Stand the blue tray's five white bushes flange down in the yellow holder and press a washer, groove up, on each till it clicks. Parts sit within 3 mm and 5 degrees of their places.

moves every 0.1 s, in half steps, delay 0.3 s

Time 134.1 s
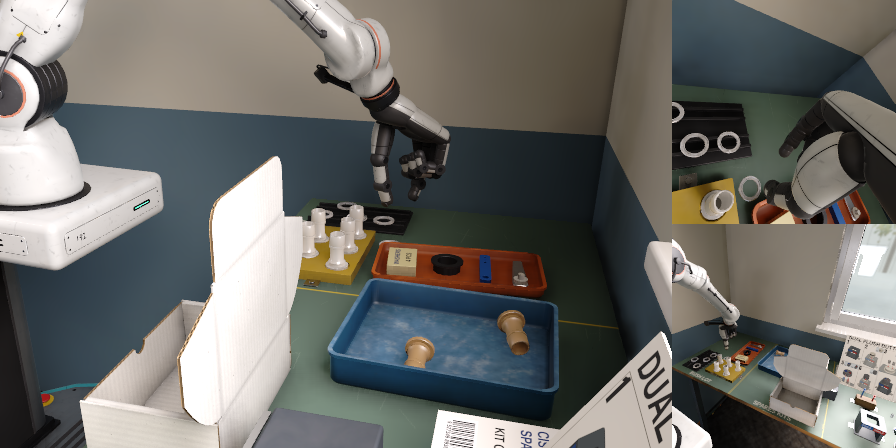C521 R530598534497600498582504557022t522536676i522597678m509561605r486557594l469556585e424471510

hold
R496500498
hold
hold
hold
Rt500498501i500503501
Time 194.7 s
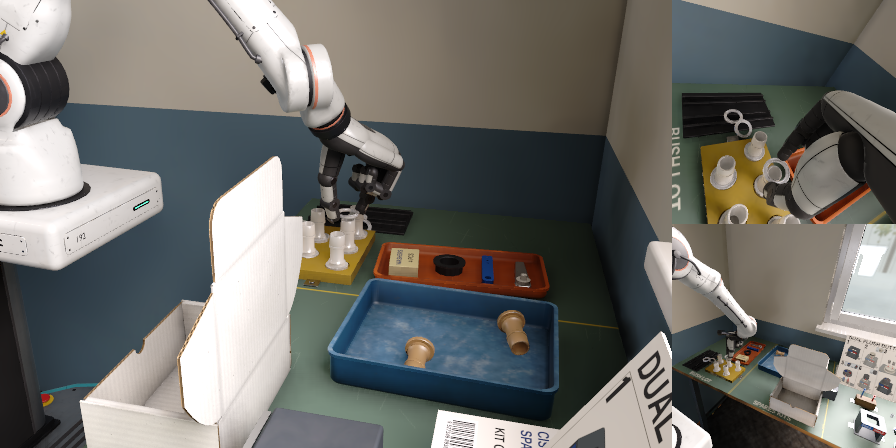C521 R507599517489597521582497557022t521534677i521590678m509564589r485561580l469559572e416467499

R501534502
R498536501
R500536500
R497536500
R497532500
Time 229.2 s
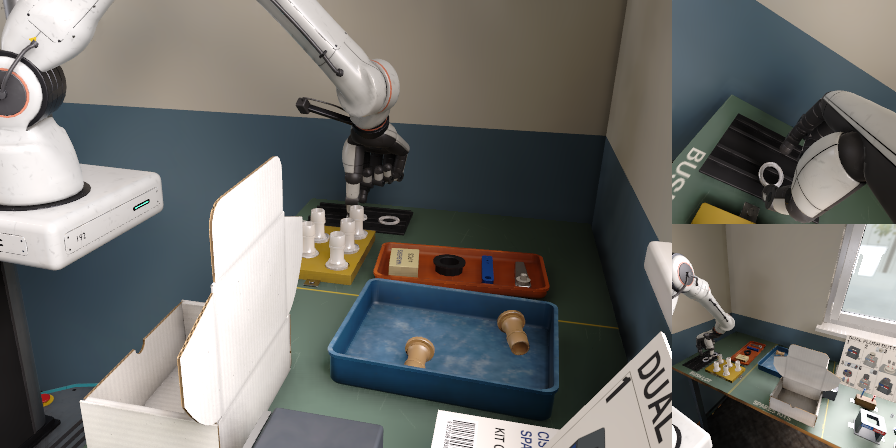C521 R512611559489599507530497595031t521530677i521603678m509562606r486557594l470556584e435480514

R497532500
R499520498
R499508498
hold
Ri500501500
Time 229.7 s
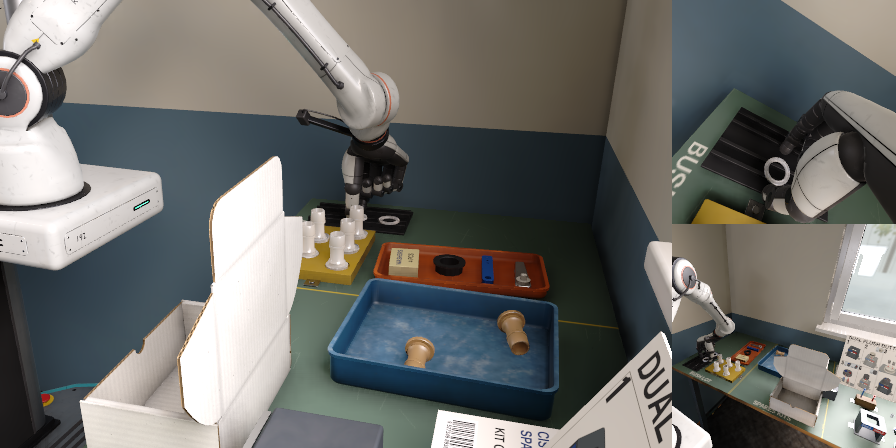C521 R511616559489599507530497595031t521530677i521603678m509562606r486557594l470556584e438483514

hold
Rt500503500i500497500
Rt500505500i500495500
hold
Rt500504500i500495500
Rt500504500i500495500
Rt500504500i500495500
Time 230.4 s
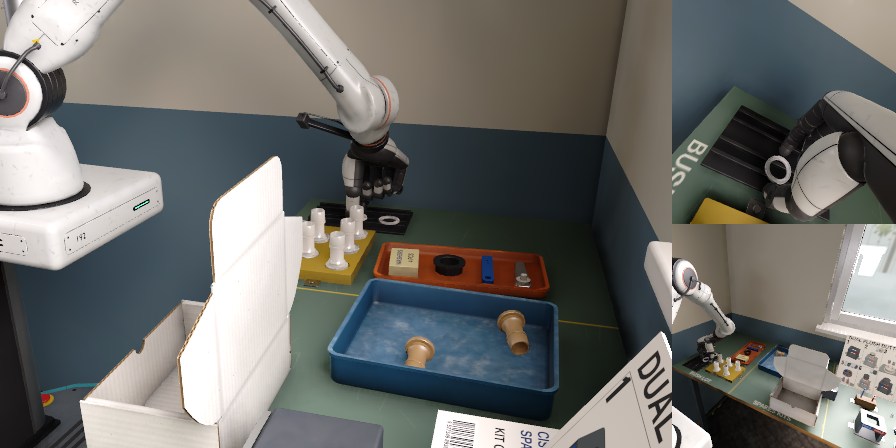C521 R512617559489599507530497595027t521532677i522599678m509562606r486557594l470556584e439483514

Rt500501500i500499500
Rt500504499i500496499m500500498r500500499l500500499
Rt500508498i500492498m500499495r500500496l500500496
Rt501510498i501490497l501500496
Rm500500495r500500496l501501496
Rt501510498i501490498m500500495r500500496l501501496
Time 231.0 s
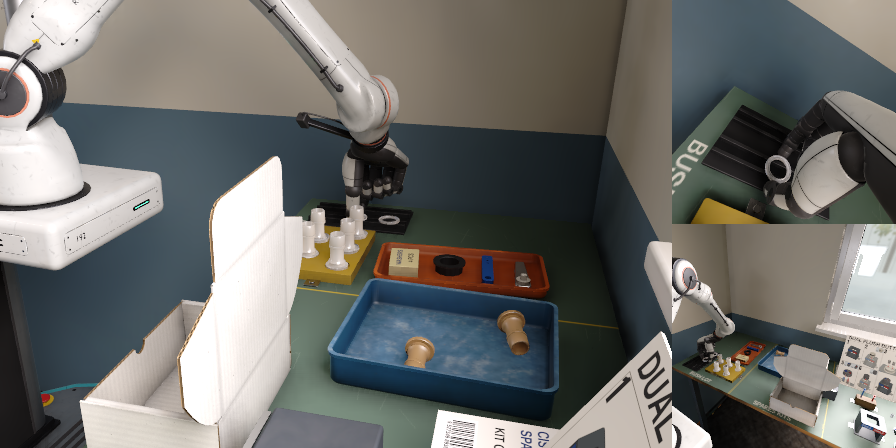C521 R512617559489599507530497595022t521535677i522595678m509562605r486557594l470556584e439483514

Rr500500496
Rm500500496r500501496l500501497
Rm500500496r499501496l500501497
R498492497
R493458491500510500500m500500496r499501496l500501497
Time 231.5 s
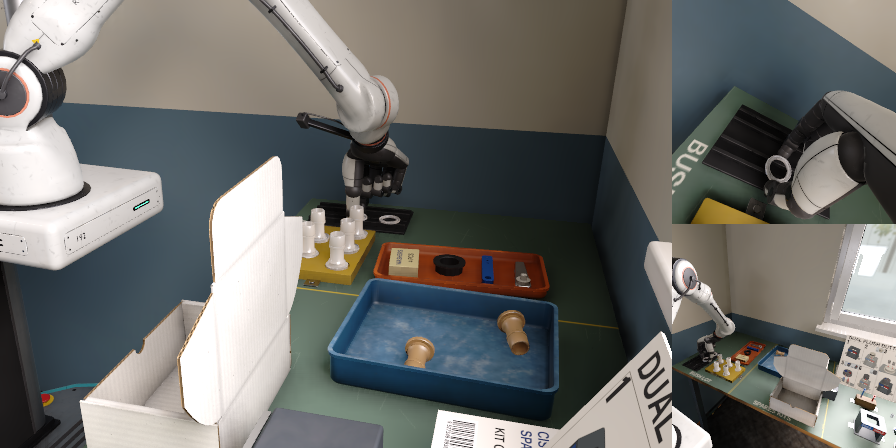C521 R512617559489599507530497595020t521536676i521594678m509561597r486557586l470557577e439483514

R487422477498520501500
R480416445498528501500m500501497r500502498l500501498
R475432413498532501500
R476454395498532501500m500502498r500502499
R480468386498528501500
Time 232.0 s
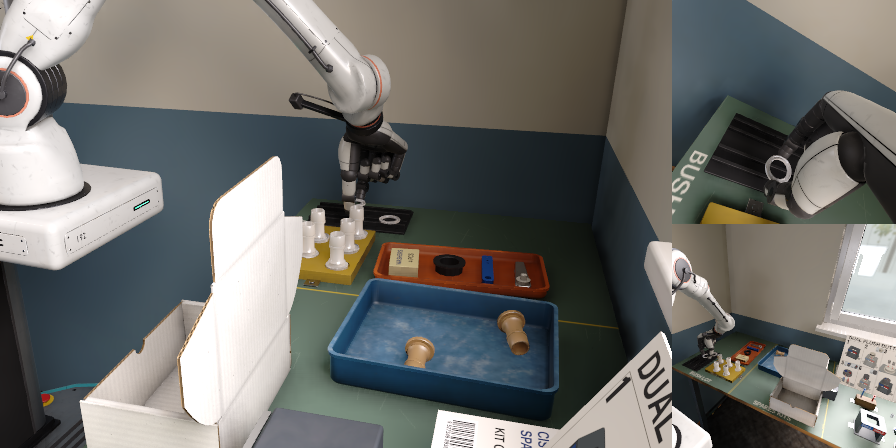C521 R510606555490599507540497592020t521536676i521594678m509562591r486559581l469559573e432477513

R480480381498524501500
R482488380498520501500
R482496380498516501500
R484504383498510501500
R490512403500506500500
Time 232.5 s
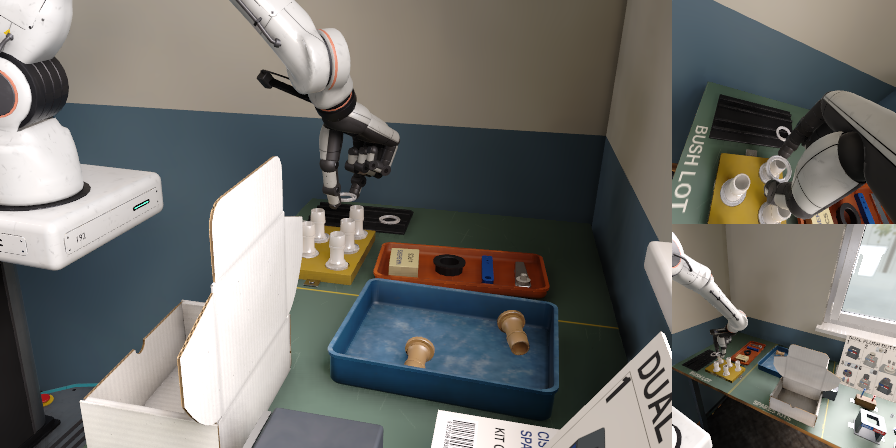C521 R505596526493599510563497578021t521536676i521594678m509564589r486560580l469559572e416467504

R495520425
R496516460
R497506487498500501500
hold
hold
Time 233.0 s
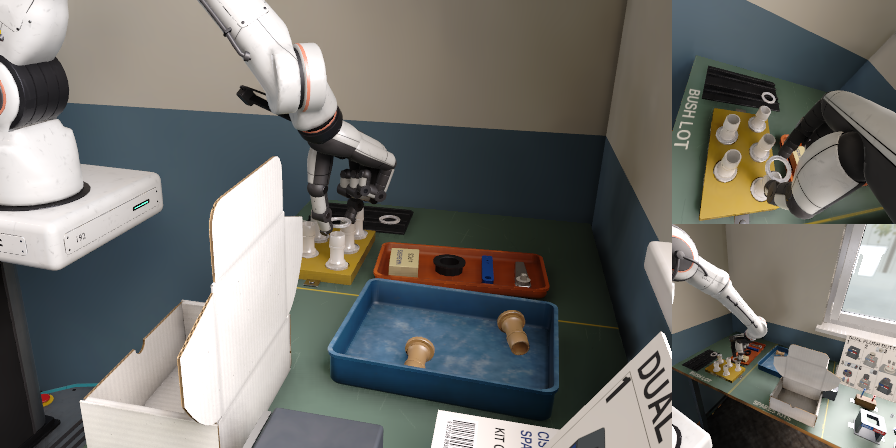C521 R503599501494599512568496573021t521536676i521594678m509564589r486560580l469559572e415468494

R499514498498500501500
R498530497
R497538500498500501500
R499534498
R497534500
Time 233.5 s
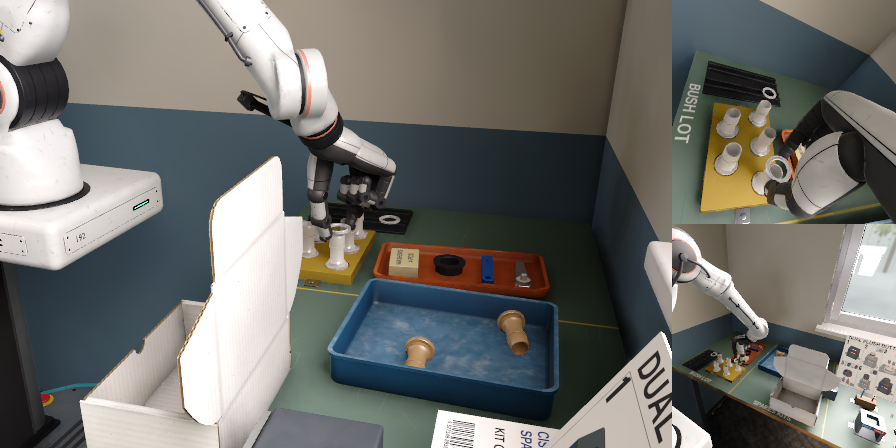C521 R503600500493599511569497573021t521536676i521594678m509564589r486560580l469559572e416468493

R499532498
R497528500
R498520501
R498512501
R499502498t500510498
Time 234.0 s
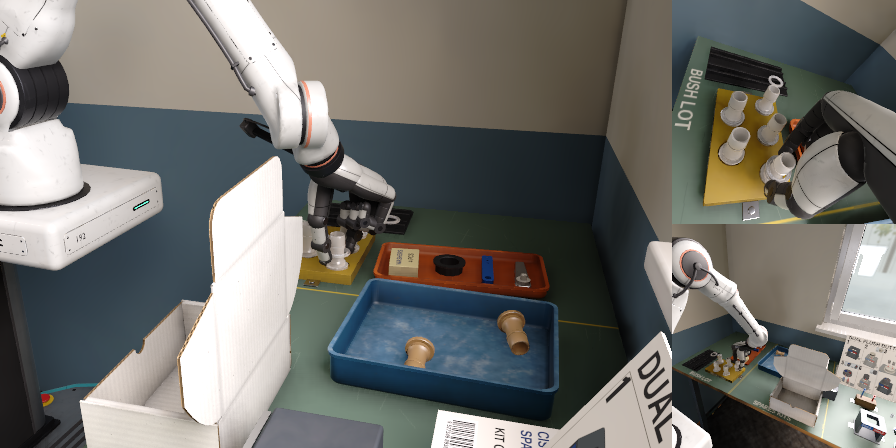C521 R502611500492599510568498573021t521536676i521594678m509564589r486560580l469559572e422472491

hold
hold
Rt500505499i501495499
Rt500499500i500499500
Ri500501500
Rt500498500i500501500
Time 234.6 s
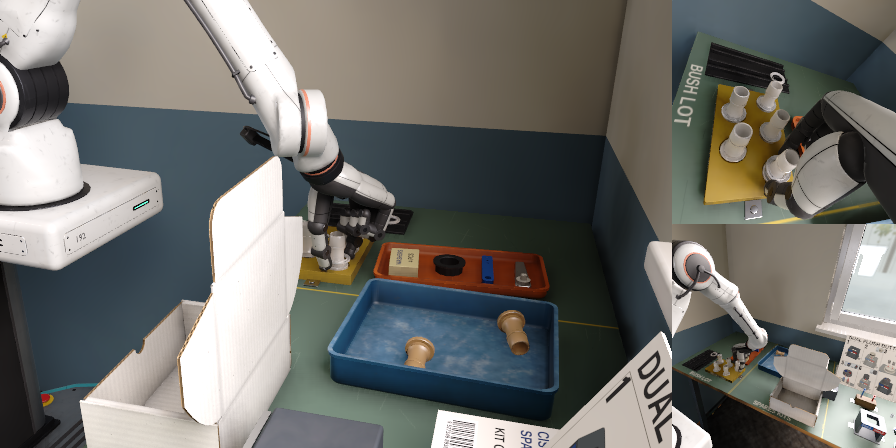C521 R502613500492599510569498573021t522536676i521594678m509564589r486560580l469559572e424474491

Rt500498500i500502500
Rt500497500i500502500
Rt500497500
Rt500497500
R497496500
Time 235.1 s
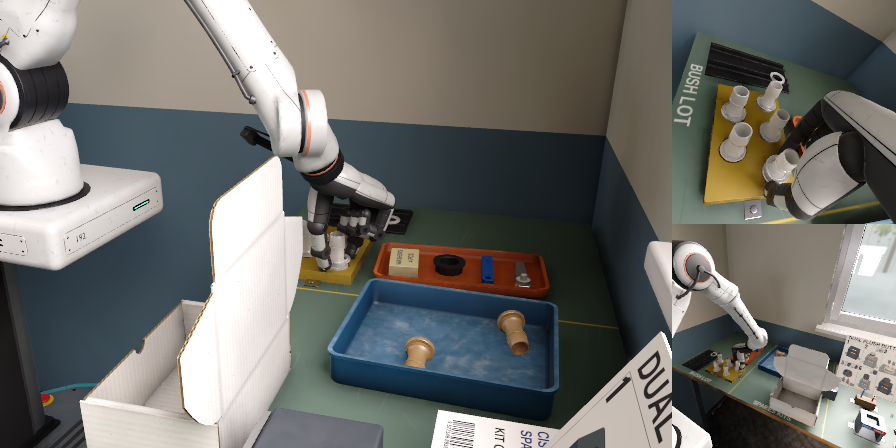C521 R502613500492599510569498573024t522535676i521596678m509564589r486560580l469559572e424474491

R496488501
R496486501i500502500m500499504r500499502l500499502
Rt500502501m500499508r500498506l501496504
Rm500499508r500499505l501497507
Rt500502500m499500509r500498509l501499504
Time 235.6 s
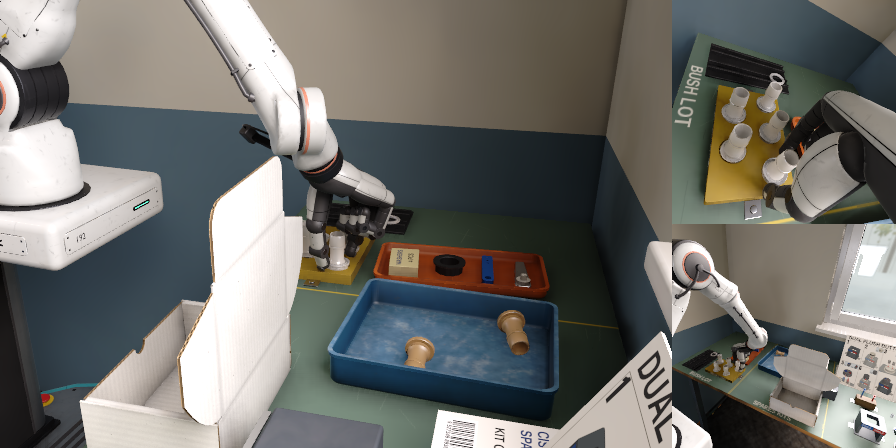C521 R502613500492599510569498573028t522532676i521598678m509564589r486560580l469559572e423473491

R497498500m499500503l501500503
Rt499506500i500493500m500500507r500499507l501500506
Rt499507500
Rt500504500i500493499m500500505
Rt500505500i500494500l500500501
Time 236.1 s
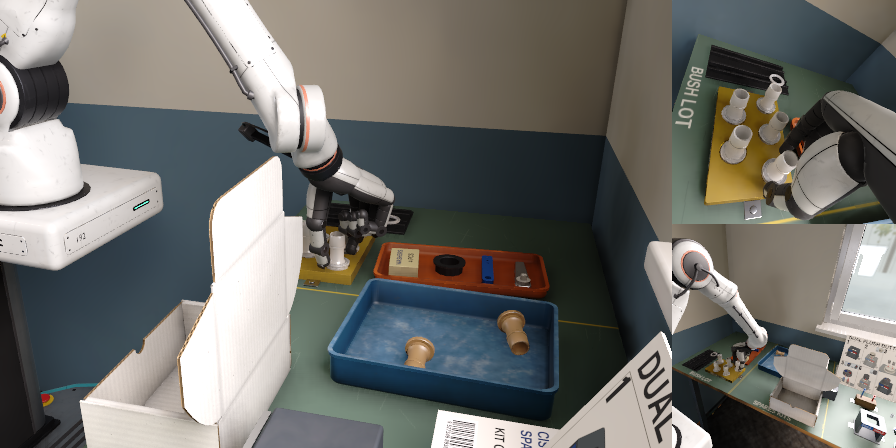C521 R502612500492599510569498573026t522534677i521600678m509562600r486557590l470556579e422473491

Rt501500500i500498500
Rt500503499i500496499m500500498r500500497l500500498
Rt500502500i500498500m499500500r499500500l501500500
Rt500502500i500497500r499500500
Rt500502499i500497499m500500497r500500498l500500498
Rt500501500i500501500m500500501r500500501l500500501
R498502501r500500501
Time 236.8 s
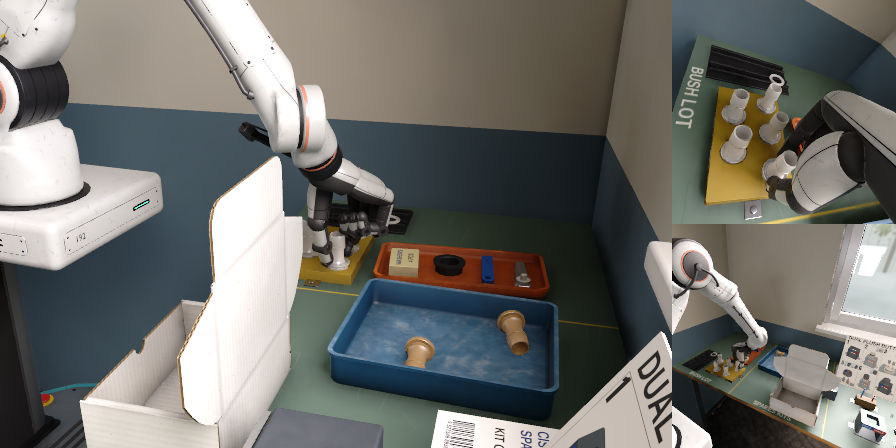C521 R502612500492599510569498573012t522542676i522589678m509562604r486557593l470556583e422473491

R498512501t500499500i500501500
R497520500t500501500
R497528500i499501500
R497536500t499502500i499498500m500500499r500500499l501500499
R497546500500500500500t499503500i500497500m500500496r500501496l501501497
R496550501m500500495r500500496l501500496
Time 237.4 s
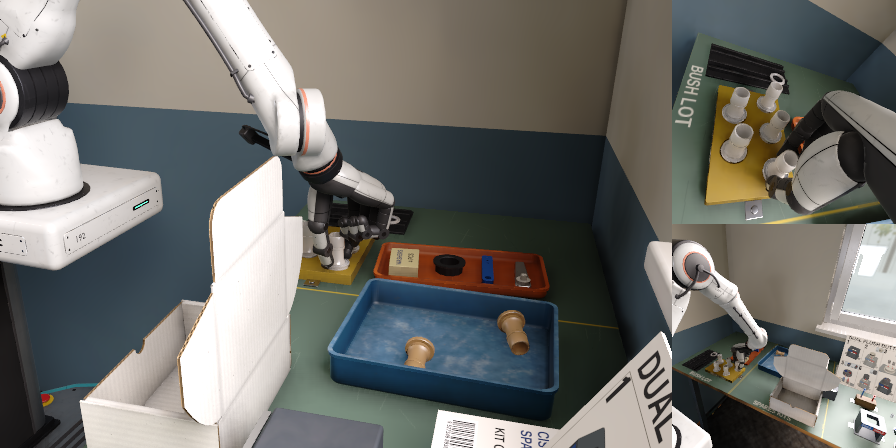C521 R502613500492599510569498573011t522543676i522589678m509562606r486557594l470556585e423473491

Rt498503500m500500495r500500496l500500496
R494542502m500500496r500501496l500501497
R494530502
R494516499
R494504499
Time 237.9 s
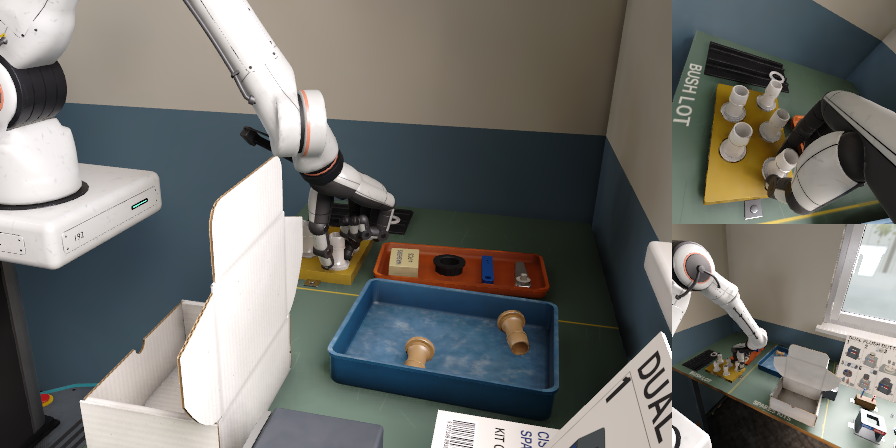C521 R502614500492599510569498572011t524543676i523588678m509562601r486557590l470556581e424474490

R496500501
Rt499503500m500500498r500500499l501500499
hold
Rm500499500
Rt499502500m500499502r500500501l500499501
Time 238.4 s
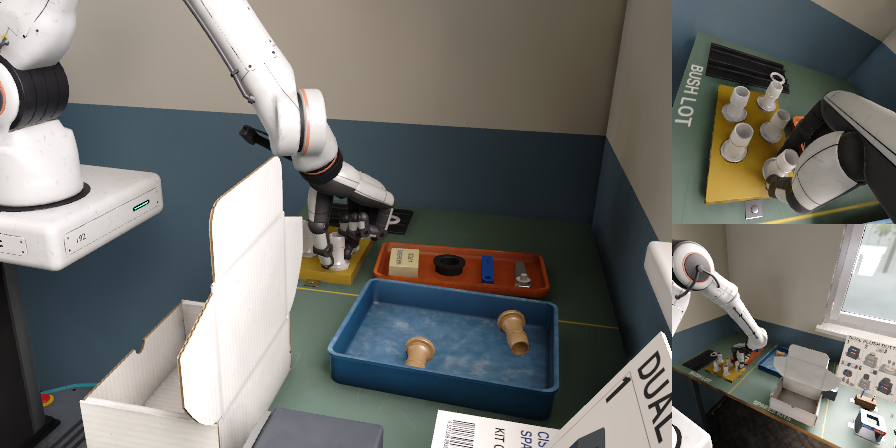C521 R502613500492599510569498573010t522543676i522587678m509562598r486558587l469557579e423473491

Rt500501500i500499500m500500501l500500501
Rt500500499i500499500m500501499r500500499l500501500
Rt500499500i500501500r500500499l500501499
Rt500498500i500502500
Rt500497500i500503500
Rt500496500i500504500
Rt499489500i499511500m500500503r500500503l501500502
R497500500t499483501i499517500m500499505l501498504
Rt499484500i499513500m500498505r500498504l501498504
Ri499504500m500499504r500500503l501498504
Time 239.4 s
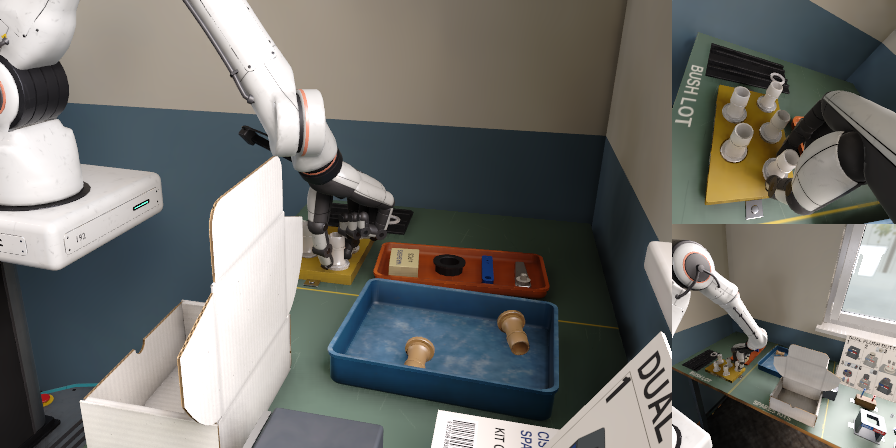C521 R502613500492599510569498573013t522542676i523589678m509563597r486558586l469558578e423473491

Rt500501500i500499500m500500503r500500503l500500503
Rt500505500i500498500m500501503r500500503l500500502
R498476501m499501503
R498432501500498500500m499501503
R507406509498490501500m500500501
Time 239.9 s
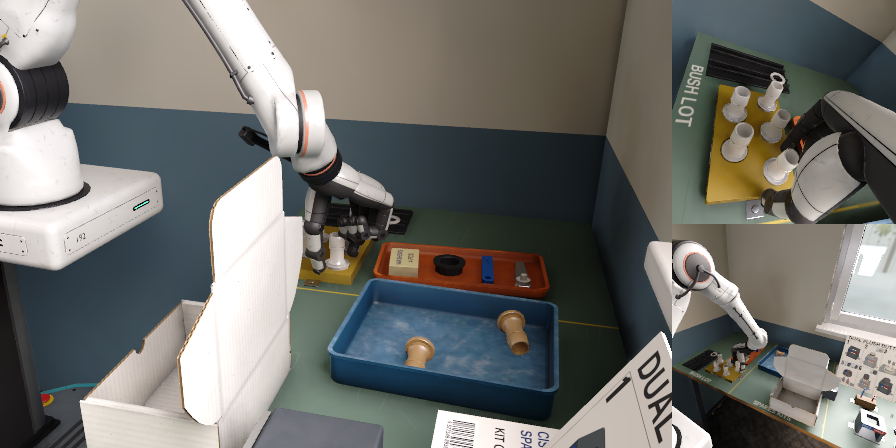C521 R502613500492599511569498573037t521525676i521604678m509561603r486557592l470555584e423473491

R525410526495480504500
R542442551494474505500
R552478579494472505500
R551510597497474505500
R550524603500476503500
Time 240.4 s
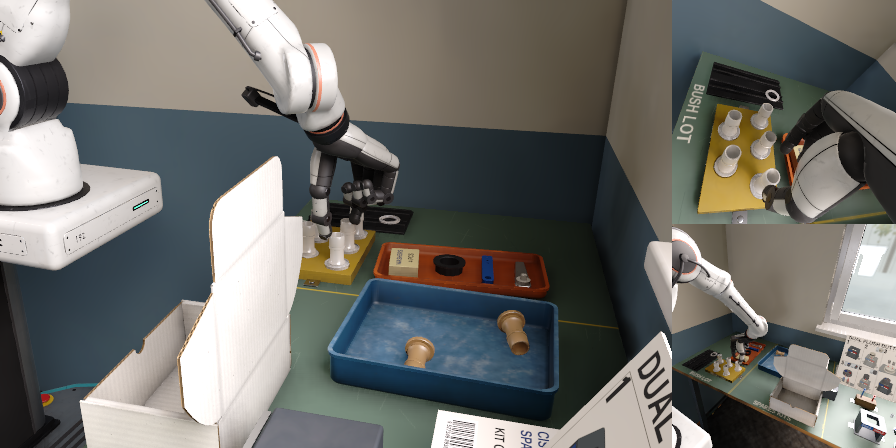C521 R503599502492599509565498576032t521529676i522604678m509562606r486557594l470555585e417469495

R545530602503478500500
R542534602505480496500
R538536600506484495500
R533538601508486494500
R529540592508488494500
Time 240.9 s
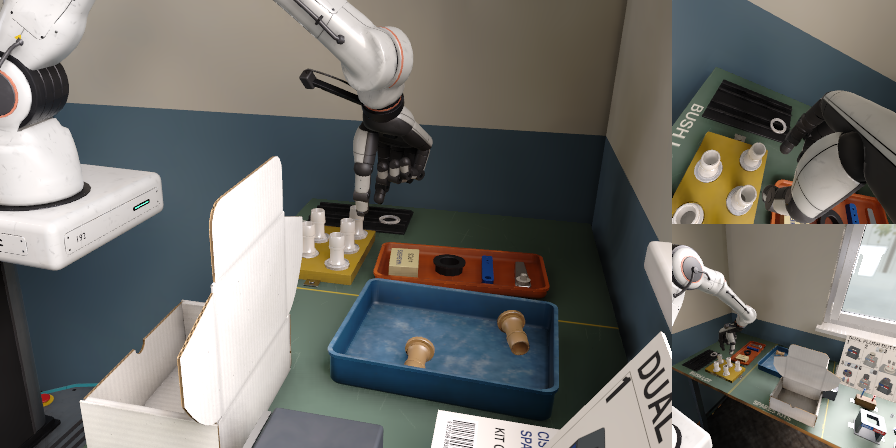C521 R518599527486599502543504590032t521529676i522603678m509562606r486557594l470555585e431477503

R523536571508490494500
R513524543
R504508518505500496500
R500498503
R499498498
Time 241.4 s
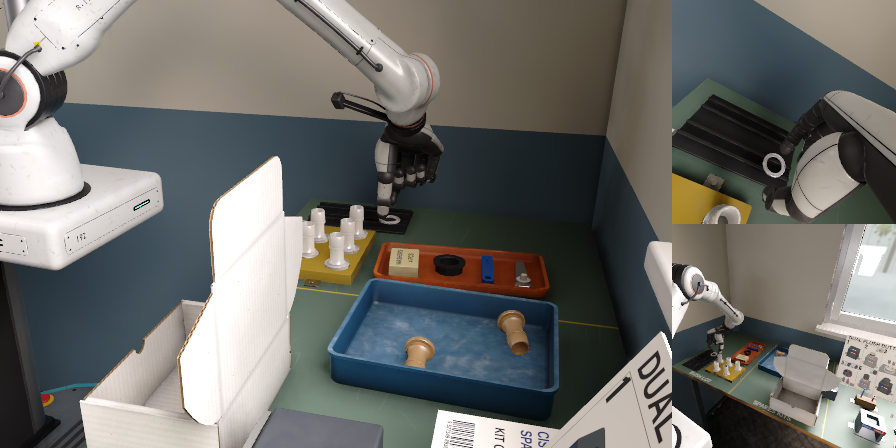C521 R527609552488599505530499595032t521529676i522603678m509562606r486557594l470555585e443488512

hold
R498508501
R499524506
R499532506
R500526503
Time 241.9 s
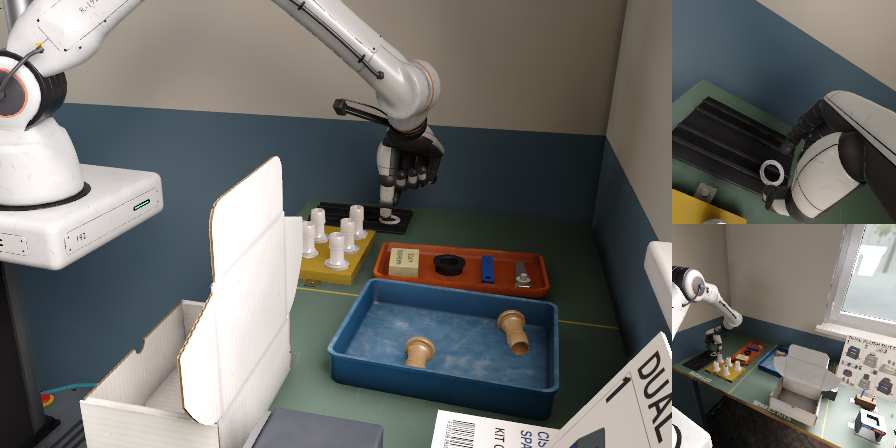C521 R528611555489599507530497595032t521529676i522603678m509562606r486557594l470555585e444489512

R499512498
R499504498
hold
hold
R497500500i499502500
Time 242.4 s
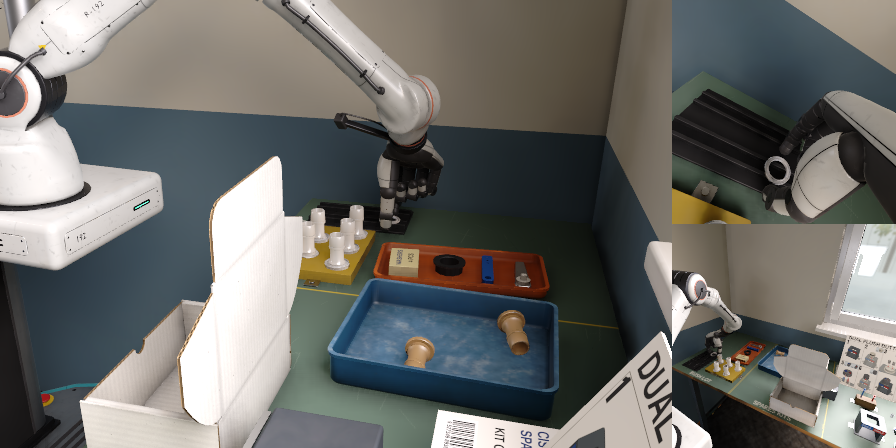C521 R528617556489599507530497595031t521529676i522602678m509562606r486557594l470555585e447492513

Rt500504500i499496500
hold
Rt500504500i500496500
Rt500504500i500495500
Rt500504500
Rt500504500i500495500
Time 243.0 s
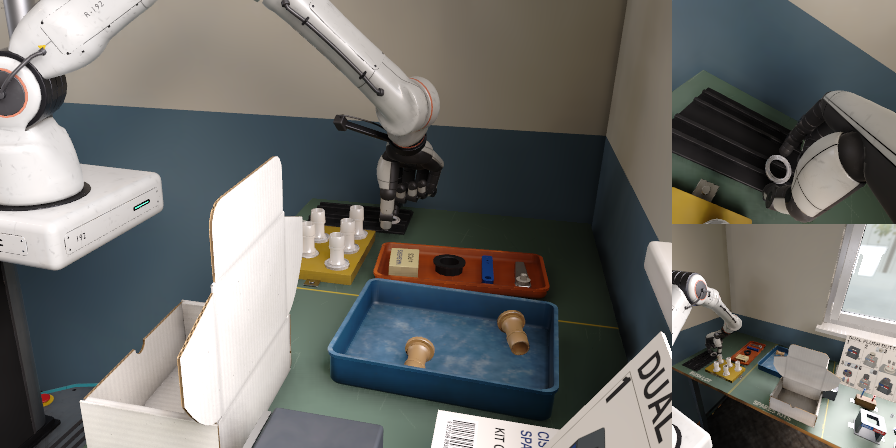C521 R528617556489599507530497595028t521531676i521600678m509562606r486557594l470555585e447492513

Rt500505500i500495500
Rt501500500i500495500
Rt500503499i500498499m500500499
Rt501507499i501495499m500500498r500501498l501500498
Rt501511498i501492498m500499495r500500496l501501496
Rt501512498i501491498r500500496
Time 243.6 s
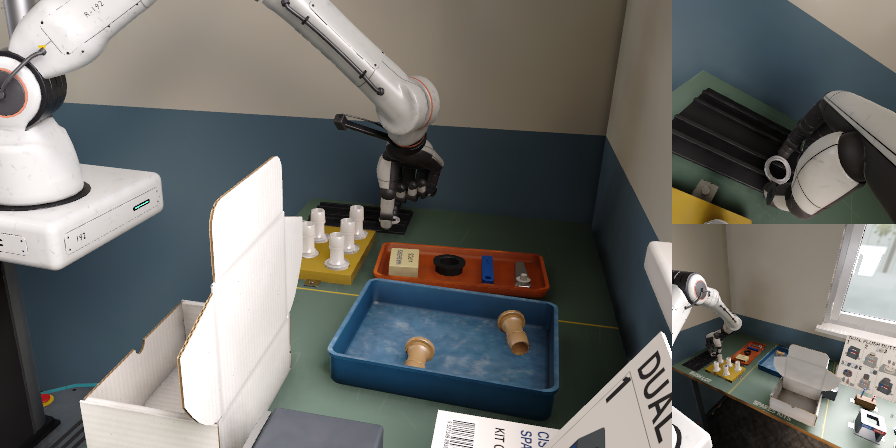C521 R528617556489599507530497595023t521533677i521594679m509562606r486557594l470555585e447492513

Rt501512498i501491498m500500495r500500496l501501496
Rm500500495r499500496l501501497
Rr499500496l501501497
Rm500500496r500501496l500501497
Rm500500496r500501496l500500497
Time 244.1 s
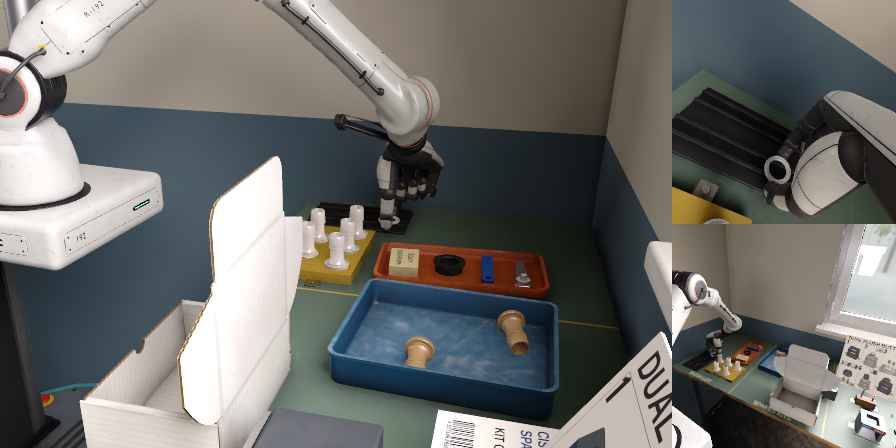C521 R528617556489599507530497595021t521534677i522592678m509561600r486557589l470556580e447492513

R498494501m500500496r500501496l500501497
R498486501m500500496r500501496l500501497
R492472499498506501500
R479460496495518504500m500502498r499502498l500501498
R470454491491532507500
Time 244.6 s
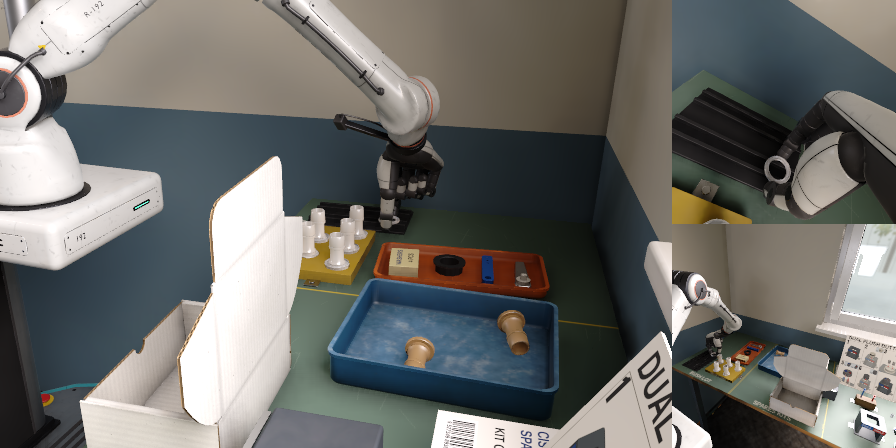C521 R528617556489599507530497595021t521535677i522592678m509561593r486558583l470558575e447492513

R465454484489542511500m500502498r499502499
R467458478489544511500
R470464475489544511500
R472468474490544510500
R473472473490542510500
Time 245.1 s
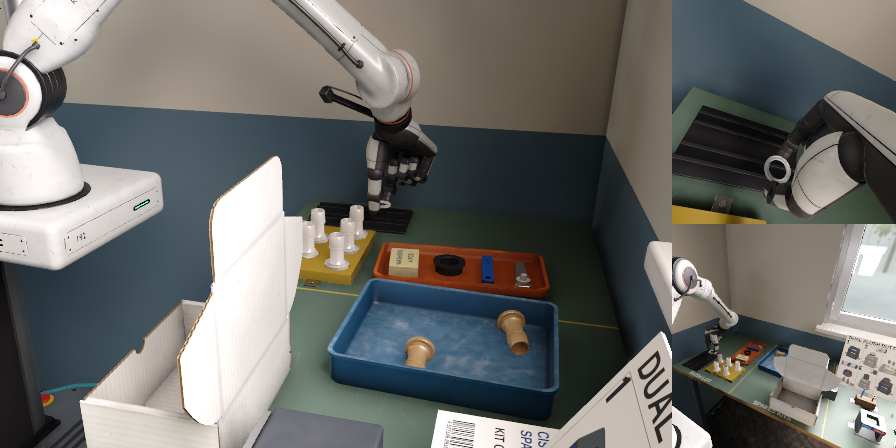C521 R523609554486599504546503589022t521535677i522593678m509563590r486560580l469559572e436481513

R476476473490540510500
R478478472492538509500
R478480472493538508500
R478482469492538506500
R478486472492536506500
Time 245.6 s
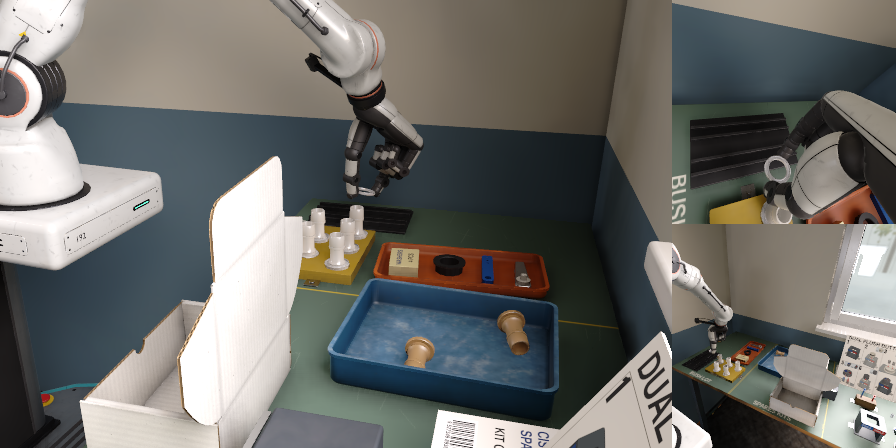C521 R516600548477597504578516561022t521535677i522593678m509564589r486560579l469559572e423471513

R478488472492534506500
R478490472492534506500
R478492472494534505500
R478494472492532503500
R476496473492532503500
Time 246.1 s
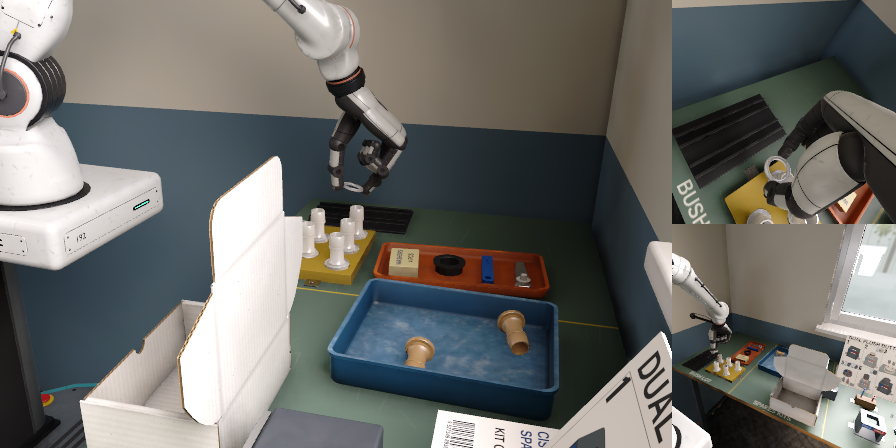C521 R509595540473596509594524526022t521535677i522593678m509564589r486560579l469559572e413465513

R477498474492530503500
R477498474492530503500
R479500476494530502500
R479500476494532502500
R479502476491532502500
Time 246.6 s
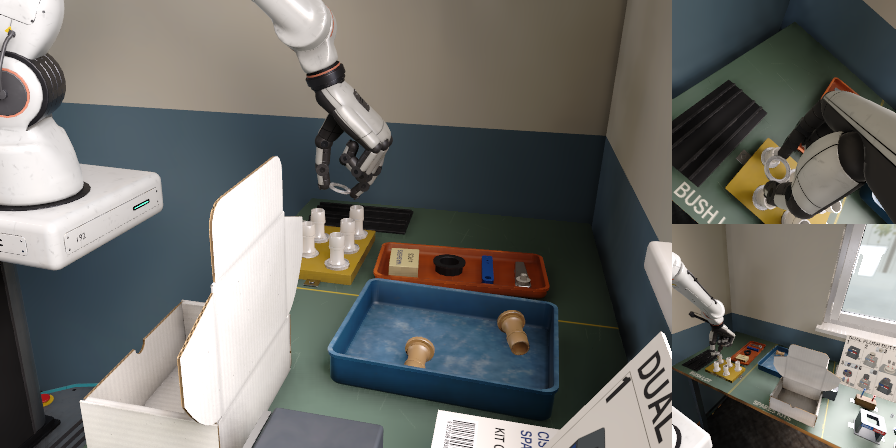C521 R504594533474596513596527494022t521535677i522593678m509564589r486560579l469559572e405462512

R480502478493532501500
R478504479493532501500
R480504478492532499500
R481502476490534497500
R481504476490536497500
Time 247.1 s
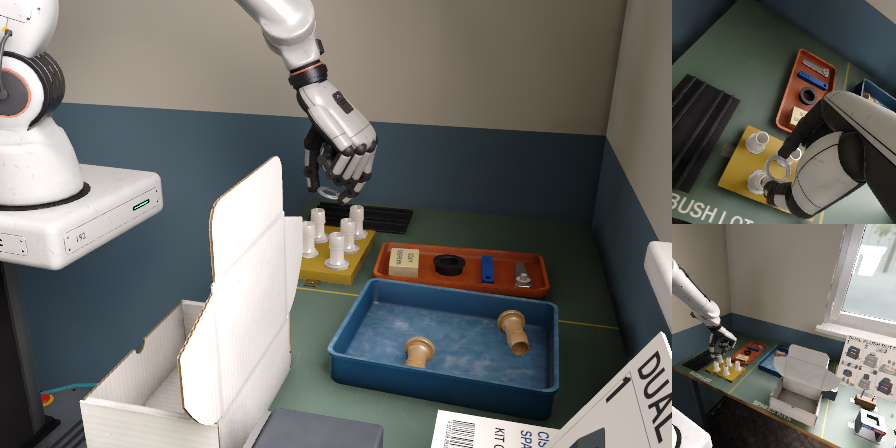C521 R498594527477596517589527464022t521535677i522593678m509564589r486560579l469559572e400460513

R481504476489536496500
R481506476488536494500
R481504476488536491500
R481506476487538490500
R484506480486540488500
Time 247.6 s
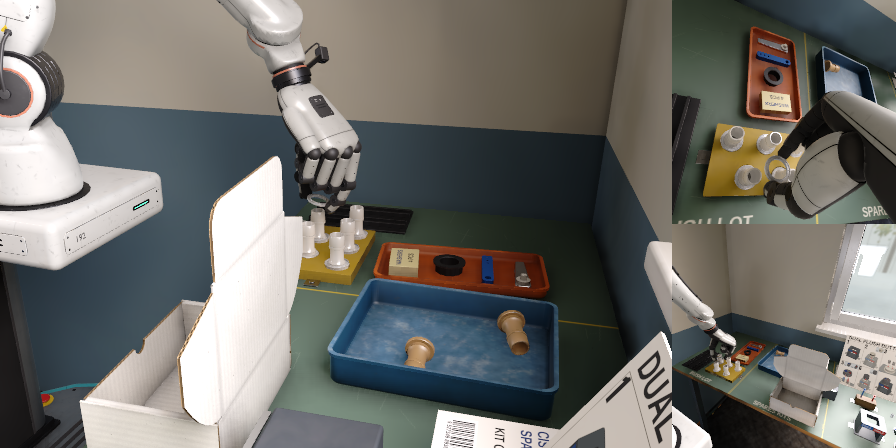C521 R494595521486598517573522435022t521535677i522593678m509564589r486560579l469559572e396460513

R487510480486540485500
R485510481486538483500
R482510484487536480500
R484508490490526485500
R493504495494512492500
